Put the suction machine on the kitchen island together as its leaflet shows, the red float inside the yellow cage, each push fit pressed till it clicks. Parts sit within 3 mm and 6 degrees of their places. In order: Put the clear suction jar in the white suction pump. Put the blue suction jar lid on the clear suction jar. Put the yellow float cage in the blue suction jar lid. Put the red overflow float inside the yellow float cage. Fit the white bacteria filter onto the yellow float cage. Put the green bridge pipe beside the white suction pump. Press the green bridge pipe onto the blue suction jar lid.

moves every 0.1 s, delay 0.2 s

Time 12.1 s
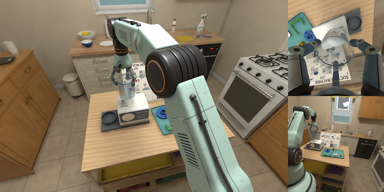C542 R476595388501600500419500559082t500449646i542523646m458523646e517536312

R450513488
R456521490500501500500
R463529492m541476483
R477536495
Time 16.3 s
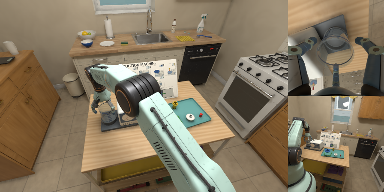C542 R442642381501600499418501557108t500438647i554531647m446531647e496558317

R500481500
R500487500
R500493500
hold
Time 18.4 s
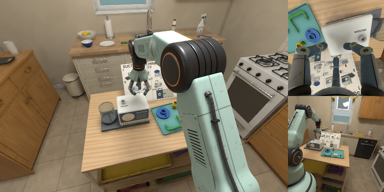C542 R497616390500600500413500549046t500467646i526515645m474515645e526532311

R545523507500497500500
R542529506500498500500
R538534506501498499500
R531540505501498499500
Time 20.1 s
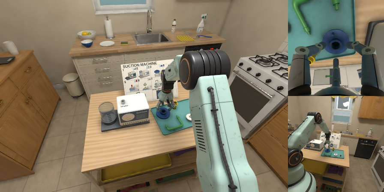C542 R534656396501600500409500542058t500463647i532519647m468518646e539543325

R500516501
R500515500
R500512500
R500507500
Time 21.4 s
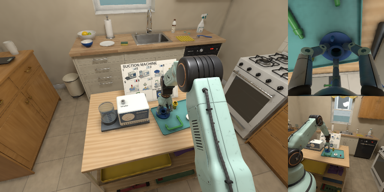C542 R534666396501600500409500542039t500473648i524514647m476514647e539549329

Rt500528485i467481477
Rt500522490i473485484m527484484
Rt500524488i470483481m530482481
Rt500527485i467481477m534480477
Rt500529484i466480475m535479475
hold
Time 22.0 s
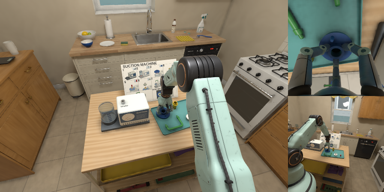C542 R534666396501600500409500542036t500475645i522513645m477513645e539549329

R500498500
R500490500
R500480500
R499468500
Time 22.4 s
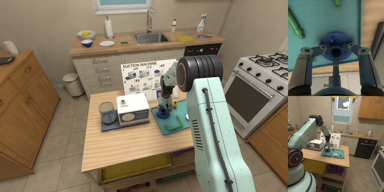C542 R534666396501600500409500542035t500475645i522513645m477513645e539549329

R498457500
R494451499
R490451498499501500500
R482452497
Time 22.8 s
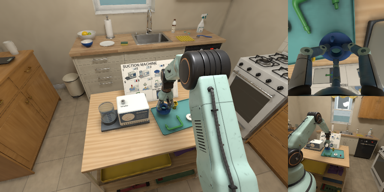C542 R533653396501600500409500542035t500475645i522513645m477513645e539542324

R476456496500501500500
R470460495500502500500
R464464494
R459469494499501500500
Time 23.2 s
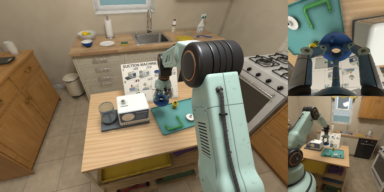C542 R526632395501600501410500543035t500475645i522513645m477513645e537534316

R456474493499502501500
R454479492500502501500
R452484492
R449489492500501500500
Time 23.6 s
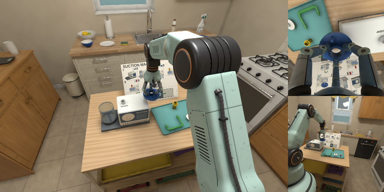C542 R509618392500600500411500545035t500475645i522513645m477513645e531531312

R449493492
R449496492500502500500
R450500491
R449505491500501501500
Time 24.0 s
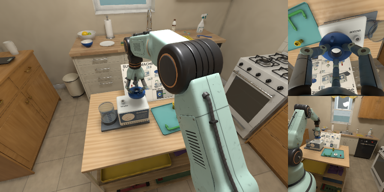C542 R487612388501600500412501547035t500475645i522513645m477513645e522533311

R449509491500501501500
R450513492
R453516492500501501500
R457521493500502501500
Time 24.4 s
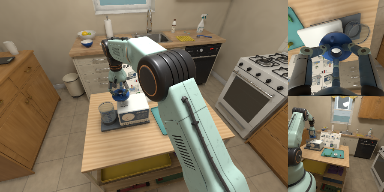C542 R467613385501600500413501549035t500475645i522513645m477513645e511540312

R464524494
R477523496
R489519498
R497510499
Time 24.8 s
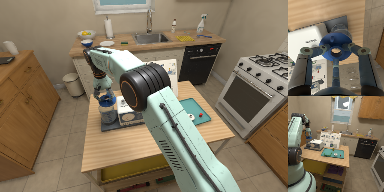C542 R446623381501600500414501551035t500475645i522513645m477513645e500550314

hold
R500500500
hold
hold
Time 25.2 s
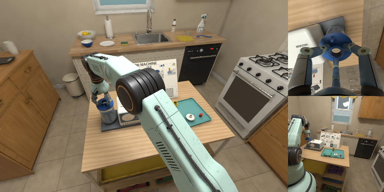C542 R443628380500600500414500551035t500475645i522513645m477513645e498553315

hold
R500503500
R501507500
R501509500500500501500
R500508500
R500508500
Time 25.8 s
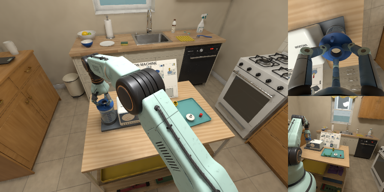C542 R443629380500600500414500551035t500475645i522513645m477513645e498553315

R500509500
R500509500
R500509500
R500512500
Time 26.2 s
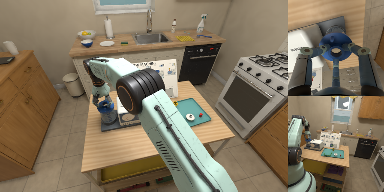C542 R443633380499600500414499551035t500475645i522513645m477513645e498553315

R500515500
hold
hold
R499510501
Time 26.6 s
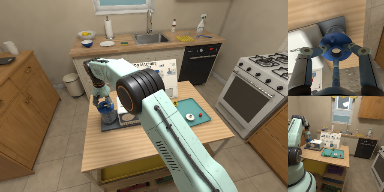C542 R443634381499600501414499551035t500475645i522513645m477514645e497554316

R499504501
R499499500
R500495500
R500495500
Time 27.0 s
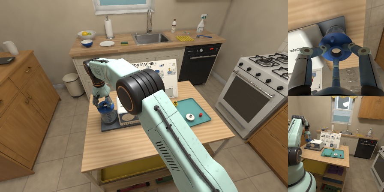C542 R443634381499600500414499551035t500475645i522513645m477513645e498554316

R500496500
hold
hold
hold
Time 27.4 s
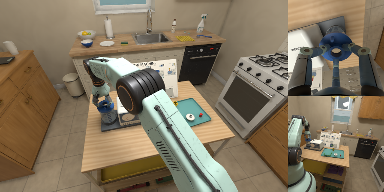C542 R443632380499600500414499551035t500475645i522513645m477513645e498553315

R500503500t500515494i481489491m520489491
R500506500t500501500i499500500m501500500
R500505500t500498500i502501500m498501500
Rt500496500i503502500m496502500
Rt500492500i506504500m493504500
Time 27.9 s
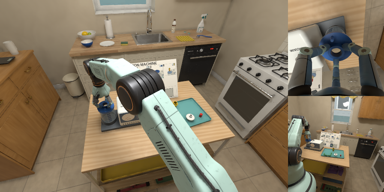C542 R443633381499600500414499551038t500474645i524514646m476514646e498553315

Rt500490501i508505501m492504501
Rt500489501i509505501m491505501
Rt500491501i508505501m492504501
R500501500t500492501i507504501
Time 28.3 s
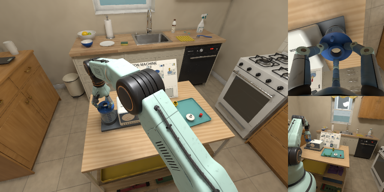C542 R443634381499600500414499551051t500466645i529517646m471517645e498553315

R500492500t500495501i504502501m496502501
R502483500t500506500i493496499m507496499
R510478502500502500500t500518496i478487494m521488494
R520479505500505500500t500529490i466480484m534481484
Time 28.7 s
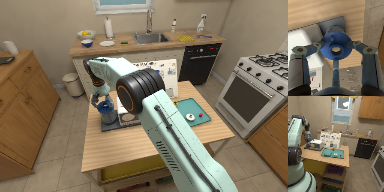C542 R443631380499600500414499551066t500458646i535520647m465520646e498553315

R534483509500507500500t500497501i504502502m496503502
R545488511500509500500t500488504i515509505
R550492512500510499500
R552495513500511499500
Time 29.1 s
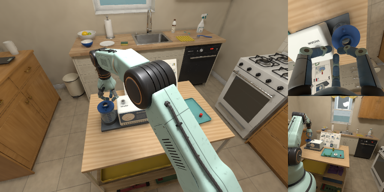C542 R454623383499600500418499557025t500474643i516509642m484510642e504547314

R552498513500512500500
R551500513500512500500
R552502513500512499500
R552503513500513499500
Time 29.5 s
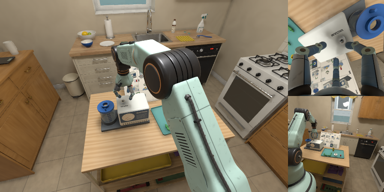C542 R477621389499600501429499571057t500463647i531518646m469519647e515539314

R551504512499513499500
R552504513499513499500
R551506513500513500500
R552507513500513500500
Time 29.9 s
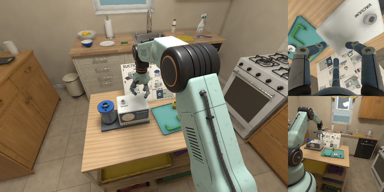C542 R497622394500600500442500582057t500463647i531518646m468519647e525536316

R552508512500513499500
R551510512500512499500
R550513513500512499500
R550515513500512499500
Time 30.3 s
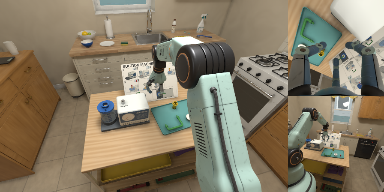C542 R519625400500600500460500591057t500463647i531518646m468519647e534536319

R549518512500512500500
R546523511500511500500
R539528510501509499500
R531532508501508499500
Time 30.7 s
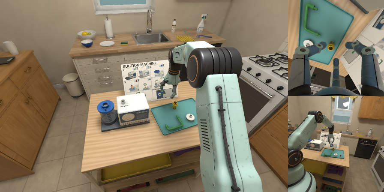C542 R544633406499600499479501598057t500463647i531518646m468519647e544541324

R518529504500506500500
R507522502500503500500
R502512500
hold
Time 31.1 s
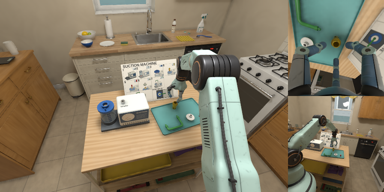C542 R555646409499600499489501599057t500463647i531518646m468519647e550548329

hold
hold
hold
R500507501
R501514502
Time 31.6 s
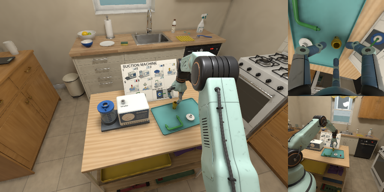C542 R555648409500600500490500599057t500463647i531518646m468519647e550549330

R501517502
R500517501
R500515500
R500512500
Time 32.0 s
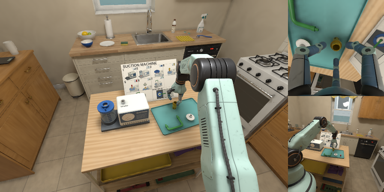C542 R556652409500600499490501599057t500463647i531518646m468519647e550552332

R500507500
hold
hold
hold
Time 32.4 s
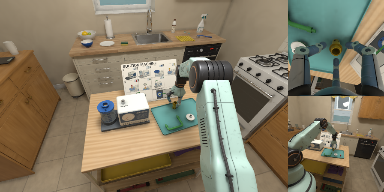C542 R556657409500600499490500599057t500463647i531518646m468519647e550554333

Rt500512500i490494500m511493500
hold
Rt500513499i490494500m511493499
Rt500513500i490494500m512493499
Rt500512500i490494500m511494500
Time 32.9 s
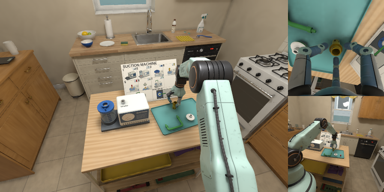C542 R556658409500600500490500599042t500472647i525515647m475515647e550554333

Rt500505500i495497500m504498500
R500501500500501500500t500507495i490494494m511493493
Rt500515490i480488486m521487485
Rt500518489i476487484m525485483
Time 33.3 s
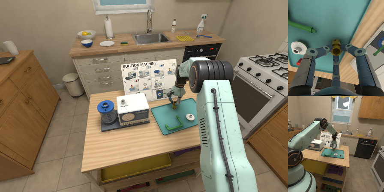C542 R556657409500600500490500599024t500481648i518511648m483510648e550554333

Rt500514493i480489488m520488488
hold
hold
R499490500
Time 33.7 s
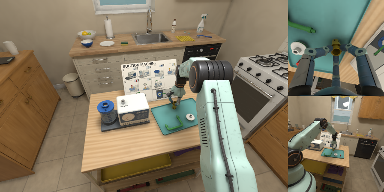C542 R556658409500600500490500600023t500482645i518510647m483510647e550554333

R497478499500501500500
R490465498500504500500
R482459495500506500500
R472458493500507500500
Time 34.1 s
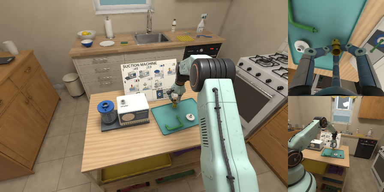C542 R555651409500600500492500600023t500482645i518510647m483510647e550552332

R466461492499508500500
R460464491499509500500t500516492i478488486m523487485
R457467489499509500500t500518490i475486483m525485482
R455470488500509500500t500519489i474485482m527485481
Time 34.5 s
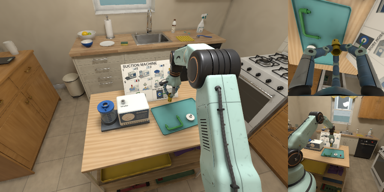C542 R542633406500600500503500600023t500482645i518510647m483510647e545542325

R454473489500510500500t500520489i472485481m528484480
R452476488499510500500
R452479488499510501500
R450480488500510501500t500514493i479488487m522487486
